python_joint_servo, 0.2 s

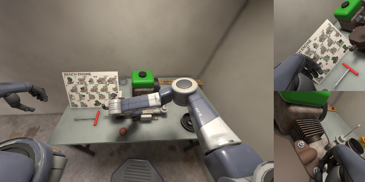R joints -13 82 -106 80 63 -103 150, 423 51 108, 5 5 -100, 60 -80 -1, 1, tips 17 36 106, 18 58 109, 7 45 63, -10 43 56, -22 42 51. L joints 97 68 -32 110 90 -113 -7, 296 437 362, 0 -1 -100, -99 17 0, 35, tips 15 -22 124, 21 -72 126, 4 -72 125, -13 -73 121, -28 -74 110. Torso joints 555. Base. Head 5 47. Camera 111 8 676, 68 5 -73, 8 -100 0
right.servo_j([-0.221, 1.437, -1.849, 1.399, 1.098, -1.791, 2.617])
right.gripper.move(0.001)
right.move_thumb(0.017, 0.036, 0.106)
right.move_index(0.018, 0.058, 0.109)
right.move_middle(0.007, 0.045, 0.063)
right.move_ring(-0.010, 0.043, 0.056)
right.move_little(-0.022, 0.042, 0.051)
left.servo_j([1.693, 1.194, -0.565, 1.920, 1.577, -1.977, -0.127])
left.gripper.move(0.035)
left.move_thumb(0.015, -0.022, 0.124)
left.move_index(0.021, -0.072, 0.126)
left.move_middle(0.004, -0.072, 0.125)
left.move_ring(-0.013, -0.073, 0.121)
left.move_little(-0.028, -0.074, 0.110)
torso.move(0.555)
base.move(0.000, 0.000, 0.000)
head.move(0.081, 0.821)

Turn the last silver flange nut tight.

right.servo_j([-0.233, 1.427, -1.835, 1.362, 1.115, -1.809, 2.637])
right.gripper.move(0.000)
right.move_thumb(0.018, 0.039, 0.104)
right.move_index(0.019, 0.054, 0.107)
right.move_middle(0.007, 0.044, 0.063)
right.move_ring(-0.010, 0.042, 0.056)
left.servo_j([1.692, 1.194, -0.566, 1.919, 1.577, -1.977, -0.127])
left.move_thumb(0.015, -0.021, 0.125)
left.move_little(-0.029, -0.074, 0.109)
